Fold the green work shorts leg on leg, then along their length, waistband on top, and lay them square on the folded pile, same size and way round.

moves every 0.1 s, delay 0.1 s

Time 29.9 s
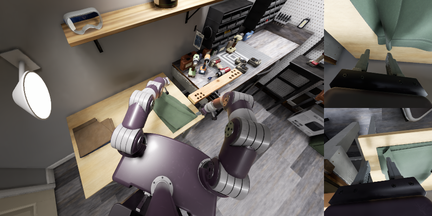C561 R579712357482596523422500437047e576597308 L493711430480582553407500464047e487621347 E520560

hold
hold
R499493496499506500500 L499495493498506500500
R499486493498512499500 L499491488495512500503
R498483492498515499500 L499489485494514500500
R498484493498515499500 L499489485494514500500
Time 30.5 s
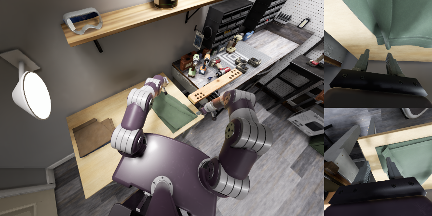C561 R578708355485596524415500447047e575594307 L493709427486585551403499475050e485616347 E520560

R498485494498515499500 L499490486494514500500
R497486495497515499500 L500491486494514500500
R497486495497515499500 L500491486494514500500
R497486495498515499500 L500491486494514500500
R496486495498515499500 L500491485494514500503
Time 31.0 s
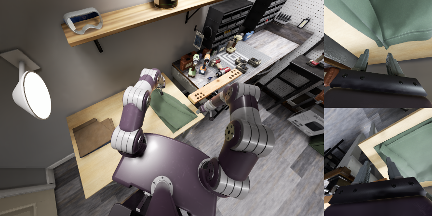C561 R577700353494597523404500474047e571583307 L493704421498590544400497501050e482602348 E520560

R496487495497515500500 L500491485494514500500
R496488495497515500500 L500492486494514500500
R495488496497515500500 L500493486493514500500
R495488496497516500500 L500493485493514500500
R494488496497517501500 L501493486494514500500
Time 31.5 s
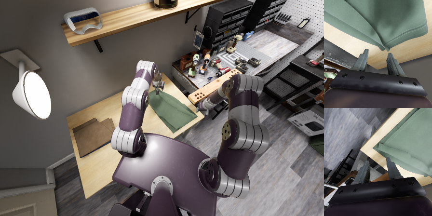C561 R575693352500598520400500502047e568575309 L493700414508594534404498527053e479592351 E520560

R492488498497518501500 L501493486496515501503
R491487500497518501500 L501493486497515501500
R491487500497518501500 L501494486497514502500
R490487500497517501500 L501494487498514503500
R489488501497517502500 L501494487499514503500
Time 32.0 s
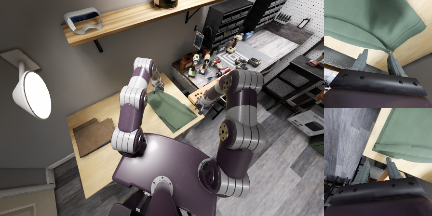C561 R570687352504599514406499534047e563569309 L493697407513596525415498552056e477587350 E520560

R490489502497518502500 L501494486498515503500
R490491503497517502500 L501494486498515503500
R490492503497517501500 L501494486498514503503
R491493503497517501500 L501494487499514503500
R492494504497517501500 L501495487499514503500
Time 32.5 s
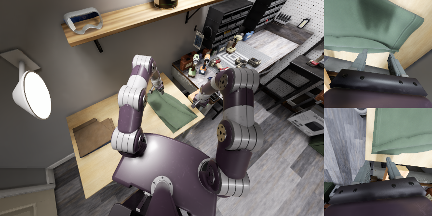C561 R564682354505600507422499563047e558567309 L494694401513597519432495573059e477583348 E520560

R492497504498517502500 L501495486498514503500
R493498505499516502500 L501494486498514503500
R494498505500516501500 L501494487499515503500
R494498505500516501500 L501495486499515503503
R493498505500516501500 L501495486498514503500
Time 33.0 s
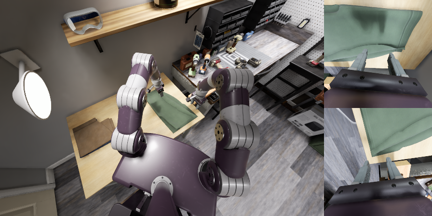C561 R561681357504600503446500584047e556569310 L494692394512598513455493589059e478579345 E520560

R493498506500516501500 L501495486498514503500
R493498506500517501500 L501495487499514503500
R493498506500517501500 L502496487499514503500
R493499506500516500500 L502496486498514503500
R493499507500516500500 L501495487498514503500
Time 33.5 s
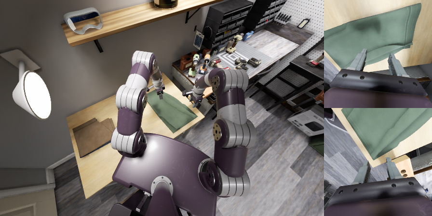C561 R557680361503600501475499597047e554571311 L495690387509599508481494598062e479576343 E520560

R493498507500516501500 L501496486498514503500
R493498507500516501500 L502497486499515503503
R493499507500516501500 L502496487499515503500
R493499507500516501500e499505502 L501496486498514503500e505494500
R494499509501516501500 L501497486498514503500
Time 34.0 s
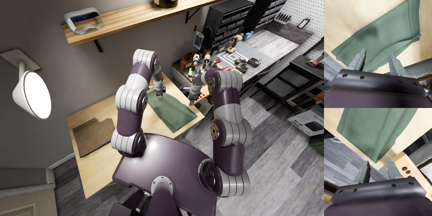C561 R553680365502600500505500600047e552574313 L495688381505600503509496600065e481573341 E520560

R493499509500516501500 L502498487499514503500
R493499509500517501500 L502498487499514503500
R494499508500516501500 L502497487499513503500
R496499504500509500500 L501498492499508501500
hold
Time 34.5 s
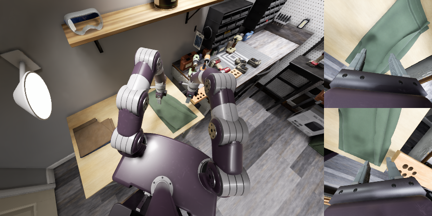C561 R549680370500600500534500594047e550578315 L496688374500600501534500594065e484570339 E520560

R500499499501500500500 L500499498
R500499499
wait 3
R501499499
L501500500
R501499499
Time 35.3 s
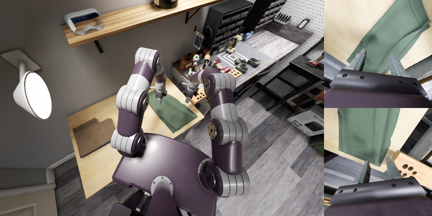C561 R549680370500600500535500594047e550578316 L496688374500600500534500594065e484570339 E520560

hold
hold
hold
B500498502
B502494509
B503488520
